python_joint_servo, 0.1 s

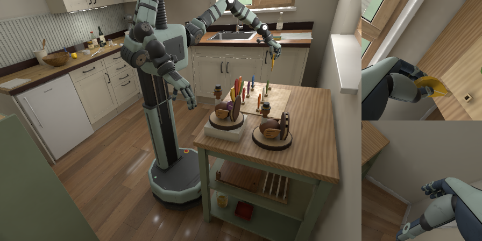R joints 156 -14 -41 128 -42 -1 -11, 452 -294 355, 0 0 -100, 100 0 0, 81, tips 13 -10 103, 18 89 104, 3 90 105, -11 90 102. L joints 156 53 -42 82 -15 -20 -47, 417 632 243, 0 0 -100, -98 -20 0, 3, tips 12 -30 105, 20 -46 106, 5 -46 105, -8 -36 47. Torso joints 812. Base. Camera 916 -751 699, -61 57 -55, 73 68 -11
right.servo_j([2.721, -0.248, -0.714, 2.235, -0.726, -0.009, -0.199])
right.gripper.move(0.081)
right.move_thumb(0.013, -0.010, 0.103)
right.move_index(0.018, 0.089, 0.104)
right.move_middle(0.003, 0.090, 0.105)
right.move_ring(-0.011, 0.090, 0.102)
left.servo_j([2.724, 0.928, -0.740, 1.426, -0.258, -0.345, -0.813])
left.gripper.move(0.003)
left.move_thumb(0.012, -0.030, 0.105)
left.move_index(0.020, -0.046, 0.106)
left.move_middle(0.005, -0.046, 0.105)
left.move_ring(-0.008, -0.036, 0.047)
torso.move(0.812)
base.move(0.000, 0.000, 0.000)

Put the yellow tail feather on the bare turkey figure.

right.servo_j([2.719, -0.243, -0.716, 2.233, -0.726, -0.010, -0.201])
left.servo_j([2.725, 0.925, -0.739, 1.430, -0.256, -0.341, -0.813])
left.gripper.move(0.000)
left.move_thumb(0.015, -0.046, 0.100)
left.move_index(0.018, -0.038, 0.103)
left.move_middle(0.005, -0.038, 0.102)
left.move_ring(-0.008, -0.035, 0.047)
base.move(0.000, -0.002, -0.003)
